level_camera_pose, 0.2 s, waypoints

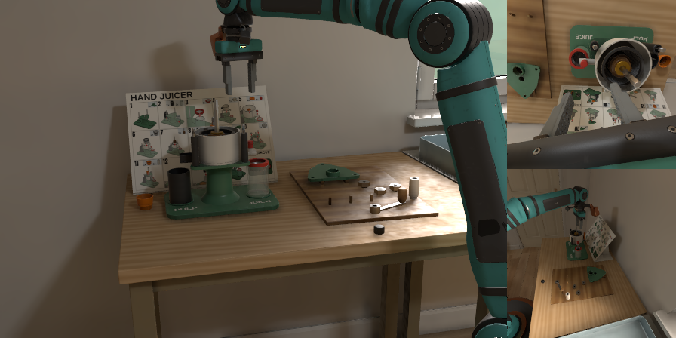R -40 205 1397, 0 100 0, -90 0 -44, 54. Camera 505, -1 29 96, 100 3 0
R490551599500600500410500456054

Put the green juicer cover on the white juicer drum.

R505561605500600500410500456054
